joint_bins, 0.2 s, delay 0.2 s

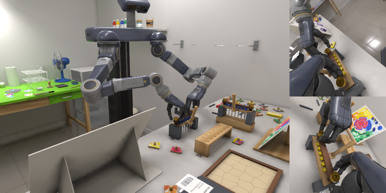R joints 49 59 -91 104 52 -60 11, 470 -81 111, -1 -1 -100, 72 69 -1, 32, tips 17 24 124, 25 71 126, 6 69 125, -10 42 58, -22 41 53. L joints 35 54 -69 81 82 -82 -60, 472 68 112, 0 1 -100, 10 99 1, 30, tips 15 -23 124, 24 -68 126, 6 -68 126, -10 -42 58, -22 -41 53. Torso joints 613. Base. Camera 1007 -827 509, -69 66 -29, 70 72 -1

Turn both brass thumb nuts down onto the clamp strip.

111 133 141 95 183 100 31 86 128 128 128 128 127 128 128 128 128 128 128 128 128 128 129 139 110 121 157 70 136 210 84 128 128 128 128 128 128 128 128 128 128 128 128 128 128 128 128 128 128 128
